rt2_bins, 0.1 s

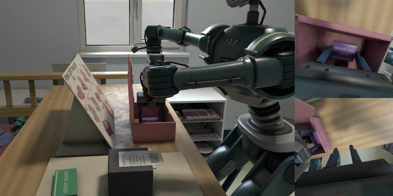R 313 -300 152, -1 0 -100, 0 -100 0, 35. L 344 -148 20, 0 -21 -98, -100 2 0, 69. Base. Camera 484 910 458, -11 -94 -31, -99 11 2

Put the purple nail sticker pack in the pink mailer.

0 128 128 128 128 128 128 174 128 128 128 128 128 128 70 128 128 128
